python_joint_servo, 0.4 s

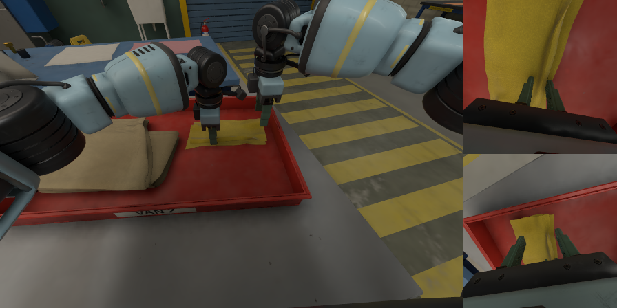R joints 139 18 -97 69 -79 91 -41, 630 -111 94, 5 -1 -100, -100 -3 -5, 60. L joints 128 7 -91 63 92 -90 -34, 621 32 20, 1 1 -100, -100 -1 -1, 25. Torso joints 274. Base. Head -3 48. Camera 232 -4 373, 67 -3 -74, -5 -100 0
right.servo_j([2.427, 0.318, -1.694, 1.212, -1.384, 1.583, -0.717])
right.gripper.move(0.060)
left.servo_j([2.233, 0.131, -1.593, 1.093, 1.610, -1.579, -0.595])
left.gripper.move(0.025)
torso.move(0.274)
base.move(0.000, 0.000, 0.000)
head.move(-0.052, 0.840)

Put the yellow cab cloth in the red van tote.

left.servo_j([2.233, 0.140, -1.592, 1.117, 1.609, -1.580, -0.579])
left.gripper.move(0.020)
